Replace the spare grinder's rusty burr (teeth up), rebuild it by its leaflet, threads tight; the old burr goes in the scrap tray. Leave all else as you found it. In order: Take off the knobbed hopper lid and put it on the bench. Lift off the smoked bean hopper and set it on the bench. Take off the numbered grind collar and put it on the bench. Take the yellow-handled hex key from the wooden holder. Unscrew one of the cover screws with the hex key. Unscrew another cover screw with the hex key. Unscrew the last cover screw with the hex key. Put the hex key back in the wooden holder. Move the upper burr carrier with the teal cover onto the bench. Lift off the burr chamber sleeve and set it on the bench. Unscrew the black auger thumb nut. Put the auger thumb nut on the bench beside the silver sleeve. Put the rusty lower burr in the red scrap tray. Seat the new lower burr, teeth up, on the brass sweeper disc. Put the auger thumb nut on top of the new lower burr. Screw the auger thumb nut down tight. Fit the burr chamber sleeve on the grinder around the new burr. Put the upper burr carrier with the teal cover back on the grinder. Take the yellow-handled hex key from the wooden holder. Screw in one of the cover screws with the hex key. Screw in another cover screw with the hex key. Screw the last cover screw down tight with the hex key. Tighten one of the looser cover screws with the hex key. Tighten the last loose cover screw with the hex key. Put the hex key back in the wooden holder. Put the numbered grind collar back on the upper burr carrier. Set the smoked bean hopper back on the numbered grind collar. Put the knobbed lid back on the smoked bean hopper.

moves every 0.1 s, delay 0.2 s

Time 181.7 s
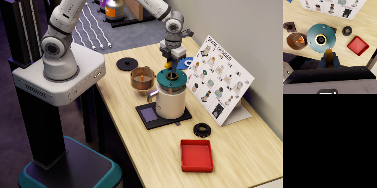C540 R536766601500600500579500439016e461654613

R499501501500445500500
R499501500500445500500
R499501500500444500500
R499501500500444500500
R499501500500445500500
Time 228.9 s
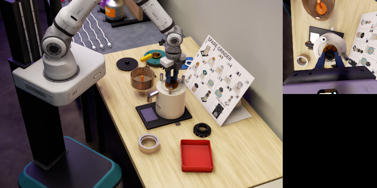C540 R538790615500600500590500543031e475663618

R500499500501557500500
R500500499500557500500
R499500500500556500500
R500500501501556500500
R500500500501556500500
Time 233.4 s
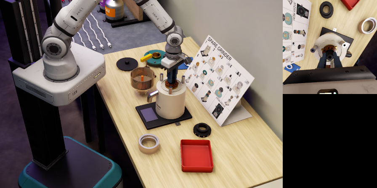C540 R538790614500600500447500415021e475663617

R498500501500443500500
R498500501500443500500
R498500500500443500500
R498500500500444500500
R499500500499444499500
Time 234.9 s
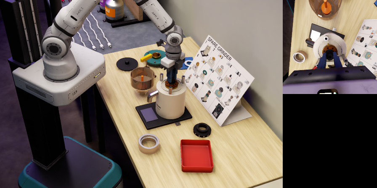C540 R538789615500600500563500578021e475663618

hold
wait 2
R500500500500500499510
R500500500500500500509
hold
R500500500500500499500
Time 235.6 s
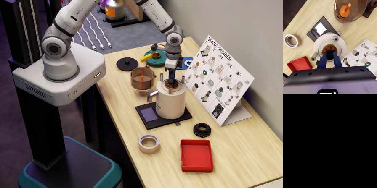C540 R538789615500600500528500596021e475663618

hold
hold
R500500500500512500500
R500500500500535500500
R500499500500551500500
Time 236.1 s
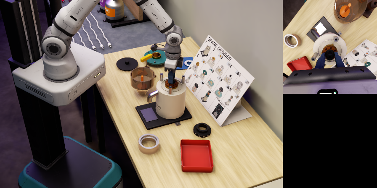C540 R538789615500600500527500596030e475663618

R500499500500555500500
R500500500500556500500
R500500500501556500500
R500500500501556500500
R500500500500557500500
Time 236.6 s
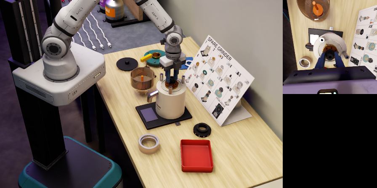C540 R538789615500600500590500543030e475663618

R500500500500557500500
R500500501500556500500
R499499500500556500500
R500499500500556500500
R500500500501556500500
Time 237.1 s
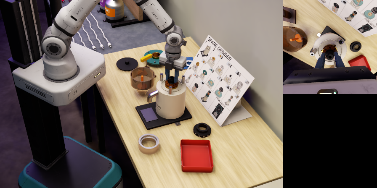C540 R538790615500600500583500444030e475663618

R500500500501556500500
R500500500500557500500
R500500500500557500500
R500500500500556500500
R500500500500556500500
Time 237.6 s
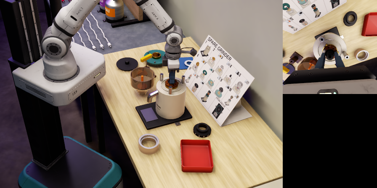C540 R538789615500600500483500402030e475663618

R500500500501556500500
R499500500501556500500
R499499500500556500500
R500499500500556500500
R500500500500557500500
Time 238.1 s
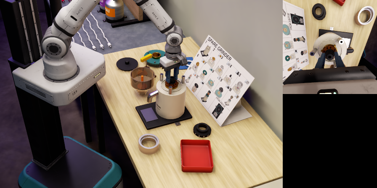C540 R538790615500600500411500455030e475663617

R500500500500557500500
R500500500500556500500
R500500500500556499500
R500500500500556499500
R500499500500556500500
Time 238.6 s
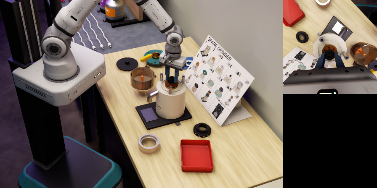C540 R538789615500600500416500555030e475663618

R500499500501544500500
R500500500500522500500
hold
hold
R500500500500500500469
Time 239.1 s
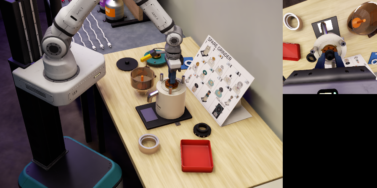C540 R538789614500600500483500599030e475663618

hold
hold
hold
hold
hold
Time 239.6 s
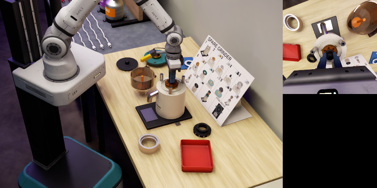C540 R538790615500600500483500599020e475663618

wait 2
R500499501500476500500
R500499501500453500500
R500499501500444500500
R500499501500444500500
R500499501500444500500
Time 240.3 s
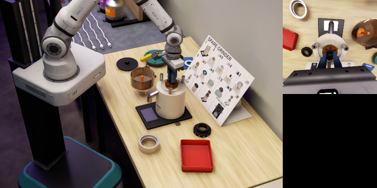C540 R538789614500600500443500582020e475663618

R499499501500444500500
R499499501500443500500
R499499501500443500500
R499499501499444500500
R499499501499444500500
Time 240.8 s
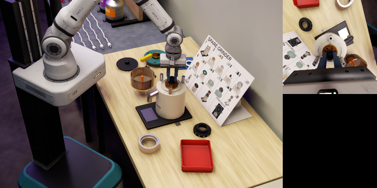C540 R538789614500600500400500492020e475663617

R499499501499443500500
R499498501499443500500
R499498501499444499500
R499498501500444499500
R498498501499443499500
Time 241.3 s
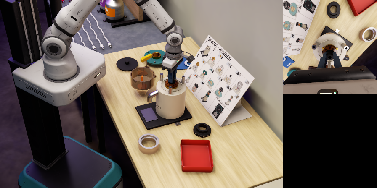C540 R538789614500600500456500410020e475663617

R498498501499443499500
R498498500500444500500
R498498500500444500500
R498498500499443499500
R499498500499443499500
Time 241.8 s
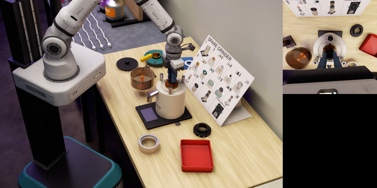C540 R538789615500600500555500417020e475663617

R499498500500444500500
R499498500500444500500
R499497500499444499500
R499497500500443499500
R499497500500443499500
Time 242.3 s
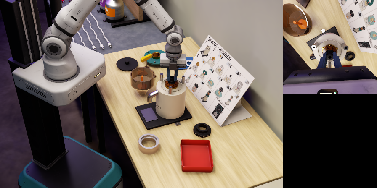C540 R538789615500600500600500506020e475663618

R499497500499444499500
R499497500500444499500
R500497500500447499500
R500497500500467499500
R500497500500488499500
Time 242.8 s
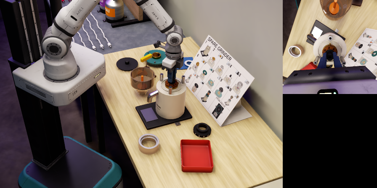C540 R538789615500600500538500593020e475663618

hold
hold
R499499500500500500500
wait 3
R499499500500500500510
hold
hold
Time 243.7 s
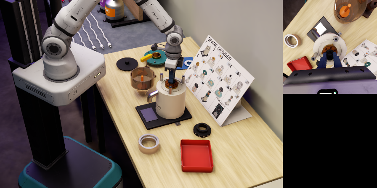C540 R538789615500600500527500596020e475663618

hold
R500500500500502500500
R501500500500519499500
R500499500500540499500
R500498500500553500500
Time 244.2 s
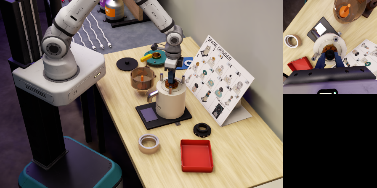C540 R538789615500600500531500595030e475663618

R500499500500556500500
R500500500500556500500
R500500501501556500500
R500500500501556500500
R500500500500556500500
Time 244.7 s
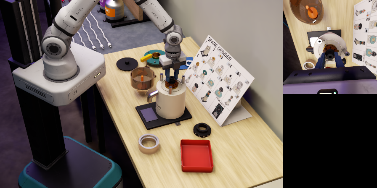C540 R538789615500600500598500517030e474662618

R500500500500557500500
R500500500500557500500
R500500500501556500500
R500500500501556500500
R500500500500556500500
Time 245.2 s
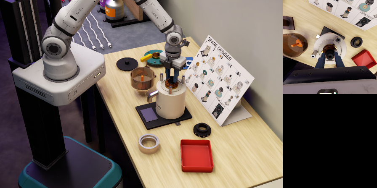C540 R538789615500600500572500431030e474663618

R500500500500556500500
R500500500500556500500
R499500500501557500500
R500500500501557500500
R500499500500556500500
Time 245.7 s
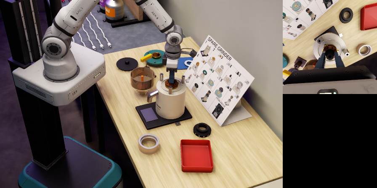C540 R538789615500600500467500406030e475663618

R500500500500556500500
R500500500500556500500
R499500500501556500500
R500500500501556500500
R500500500500557500500
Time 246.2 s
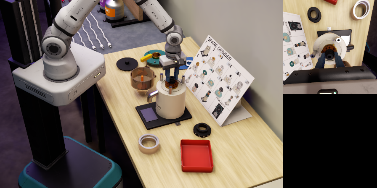C540 R538789615500600500404500471030e475663618

R500500500500557500500
R500500501500556500500
R500499500500556500500
R500500500500556500500
R500500500500555499500
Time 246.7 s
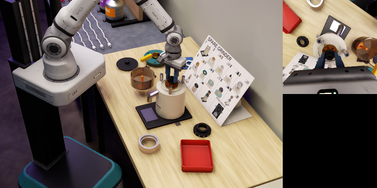C540 R538789615500600500434500575030e475663618

R499500500500538500500
R500499500500515500500
R500500500500503500500
R500500500500500500470
hold
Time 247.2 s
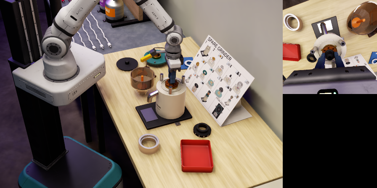C540 R538789615500600500483500599030e475663618

hold
hold
hold
hold
hold
hold
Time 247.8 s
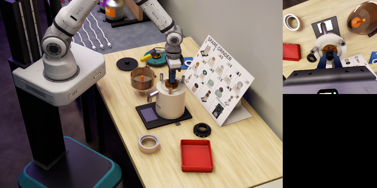C540 R538789615500600500483500598021e475663618

R500500501500477500500
R500500501500454500500
R500499501500444500500
R500499501500443500500
R500499501500443500500
R500499501500444500500
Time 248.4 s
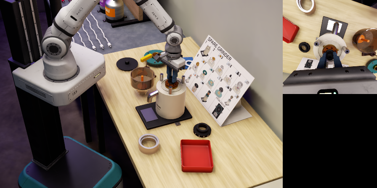C540 R538789614500600500427500569021e475663618

R499499501500443500500
R499499501500443500500
R499499501500444500500
R499499501500444500500
R499499501500443500500
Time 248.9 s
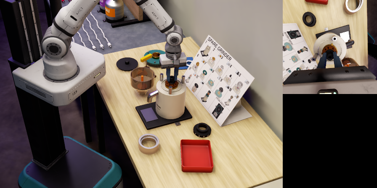C540 R538789614500600500404500472021e475663617

R499500501500443500500
R499500501499444500500
R499500500499444500500
R499499500500444501500
R499499500500444501500
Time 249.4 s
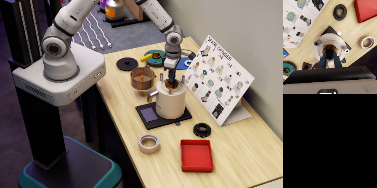C540 R538789615501600500476500403021e474662618

R499500500500443500500
R499500500499443500500
R499499500499444500500
R499499500499444500500
R499499500500444500500
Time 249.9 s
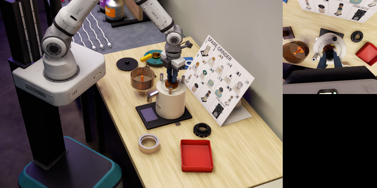C540 R538789615500600500572500430021e474662618

R499499500500444500500
R500499500499444500500
R500500500499443500500
R500500500500443500500
R500499500500444500500
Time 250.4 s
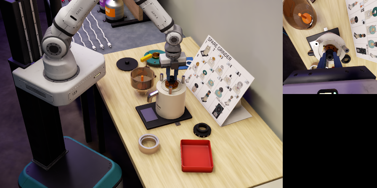C540 R538788615500600500593500536021e474662618

R500499500499444500500
R499499500499448500500
R500500500500467500500
R500500500500487500500
hold
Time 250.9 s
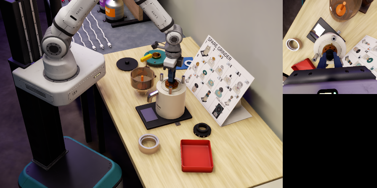C540 R538788615500600500529500596021e474662618

hold
R500493500
R500486499500502500500
R499476494500511500500
R498470486501522500500
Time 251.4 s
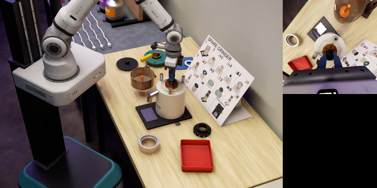C540 R538787615500600500527500596021e474662618

R496475470501533500500
R495486455500541500500
R495502447500545501500
R495515447500546501500
R495527452500546500500
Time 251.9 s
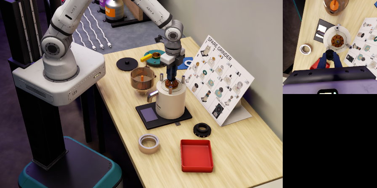C540 R537776600500600500573499568021e466657613

R495535457499546500500
R496542464499546500500
R497546469499545500500
R497550476500545500500
R498552481500546500500
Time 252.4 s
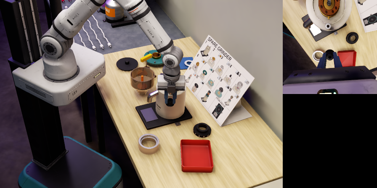C540 R534796575500600500598500481021e476668597

R499554486500546500500
R499554490500545499500
R499551494499542499500
R499545498500535500500
R499532500500520500500
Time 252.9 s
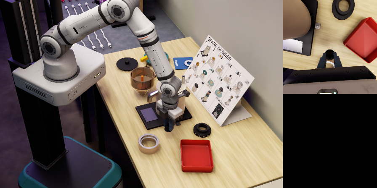C540 R534822568500600500558500419021e487683588

R500519500500507500500
R500511500
R500507501
R500503500
hold
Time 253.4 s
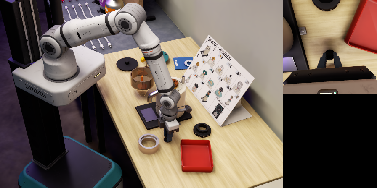C540 R534836568500600500536500407021e494694585

hold
R500501500500500500513
hold
hold
hold
hold
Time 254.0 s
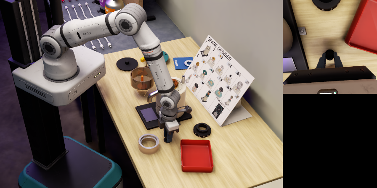C540 R534836568500600500536500407033e494695585

hold
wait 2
R499490500
R500478500500500500534
R500463501
R500454502
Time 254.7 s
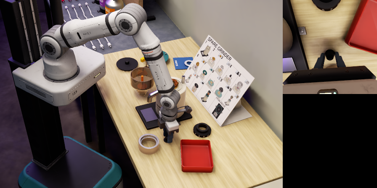C540 R534835568500600500536500407034e494694585

R500448504
R500446506500500500500
R501446509
R501447512
R502449517
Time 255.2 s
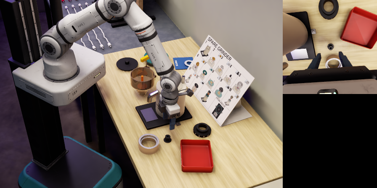C540 R534810569500600500536500407064e483677591

R503451522
R503456530
R504462537
R505472544
R505483549
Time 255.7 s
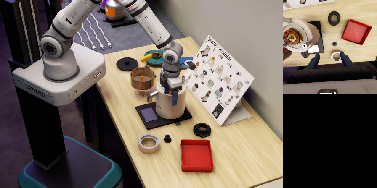C540 R535784580500600500536500407068e470662601

R505498552
R505510551
R505523543
R504531533
R502533518
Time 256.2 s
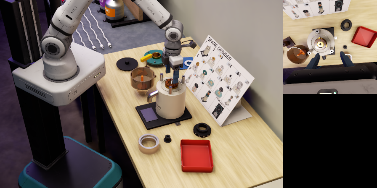C540 R537778606500600500536500407068e467658614

R500529506
R500521500
R500514500
hold
R500501500
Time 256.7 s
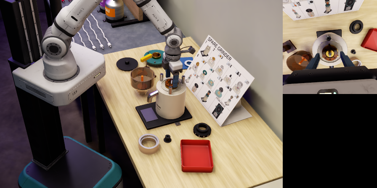C540 R538793615500600500536500407068e477664617

hold
R500500500500500500460
R500500500500500500460
R500500500500500500460
R500499500500500500460
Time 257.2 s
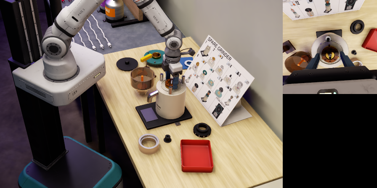C540 R538794615500600500536500407068e478665617

R500500500500500500490
R500500500500500500490
R500500500500500500490
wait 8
R500495500
R500487500
R500475499
R501467495
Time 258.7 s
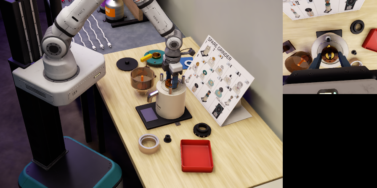C540 R538794615500600500536500407055e477665617

R506468480
R512475463
R516488452
R516500449
R516509449
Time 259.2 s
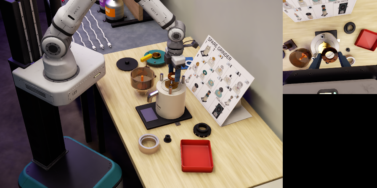C540 R541779606500600500536500407055e471660614

R516513449
R516516449
R516519450
R515523452
R515525454
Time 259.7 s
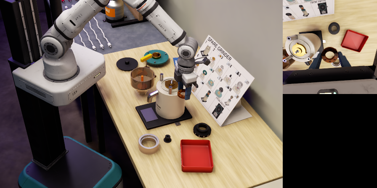C540 R550784579500600501536501407055e479669600

R514528456
R514532458
R513536461
R511540465
R509542472
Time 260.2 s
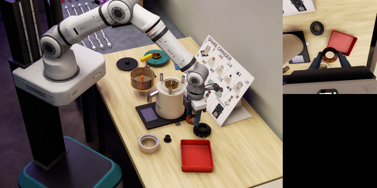C540 R558800553500600501536501407055e491690583

R506542480
R504534489
R502523496
R500510500
hold
